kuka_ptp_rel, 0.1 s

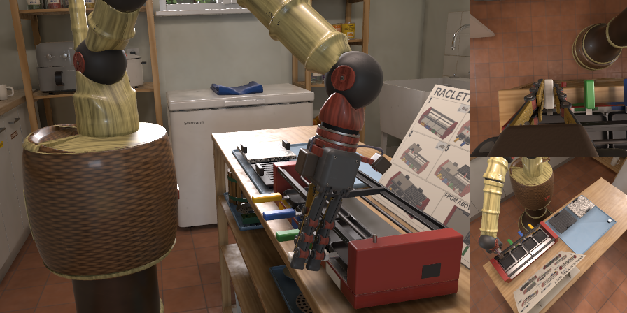R joints 58 40 29 59 -14 62 132, 346 -609 62, -26 1 -96, 4 100 0, 19. Torso joints 251. Camera 112 -1204 408, 20 94 -28, 97 -22 -4

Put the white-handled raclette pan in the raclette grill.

PTP_REL {A1 -0.01, A2 0.12, A3 0.01, A4 -0.07, A5 0.01, A6 -0.07, A7 0.02}
GRIP(0.1)
